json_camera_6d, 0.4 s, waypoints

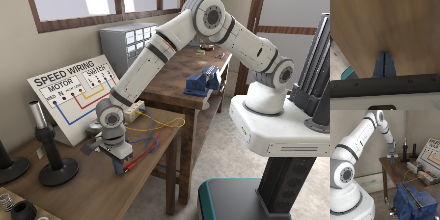R -157 203 659, 0 87 49, -79 -30 54, 2. Camera 514, 0 -87 -49
{"arm": {"position": [-0.157, 0.203, 0.659], "rotation": [-0.618, 0.381, -0.688, -0.786, -0.303, 0.538], "gripper": 0.002}}

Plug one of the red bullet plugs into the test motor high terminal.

{"arm": {"position": [-0.172, 0.197, 0.672], "rotation": [-0.713, 0.339, -0.613, -0.701, -0.349, 0.622], "gripper": 0.021}}
